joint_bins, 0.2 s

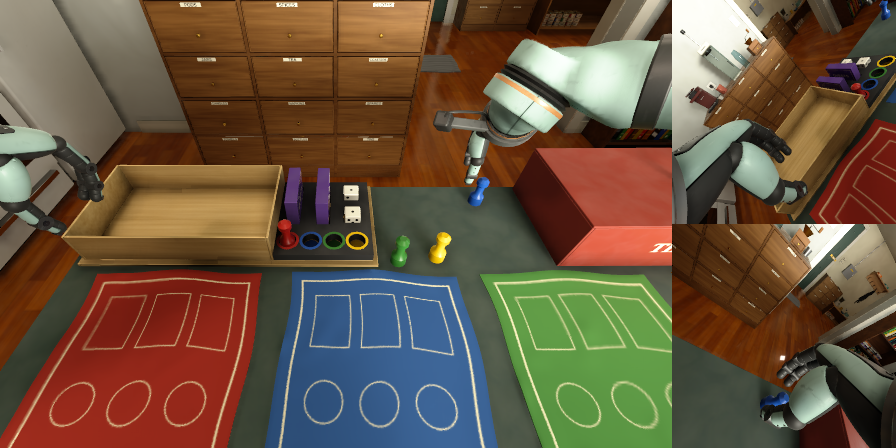R joints 129 66 -109 97 -127 75 -116, 667 -218 86, 0 0 -100, 94 -35 0, 36, tips 12 15 104, 18 64 105, 3 64 105. L joints 64 99 -15 129 116 -92 73, 494 278 171, 0 0 -100, -98 17 0, 35, tips 12 -15 104, 18 -63 106, 3 -63 105. Torso joints 93. Base. Head 0 28. Camera 267 1 401, 66 0 -75, 0 -100 0

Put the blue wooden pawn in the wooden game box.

123 134 128 122 130 120 120 116 128 128 128 128 128 128 128 128 128 128 128 128 128 128 128 128 111 128 128 128 128 128 128 128 128 128 128 128 128 128 128 128
